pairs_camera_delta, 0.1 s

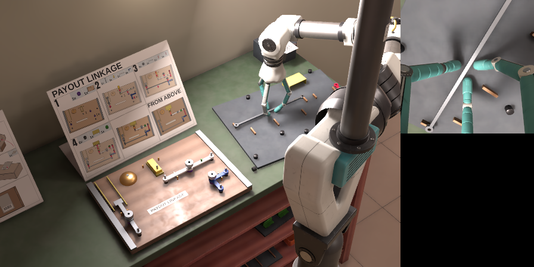R 237 -79 2041, 4 71 70, 52 58 -63, 22, tips 0 -17 199, 15 9 199, -15 9 199. Base. Camera 1395, -4 -72 -70

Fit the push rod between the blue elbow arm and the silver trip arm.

position x=+0 y=+0 z=+0 grip=-7 thumb thumb_x=+0 thumb_y=+5 thumb_z=+0 index index_x=-4 index_y=-2 index_z=+0 middle middle_x=+3 middle_y=-2 middle_z=+0
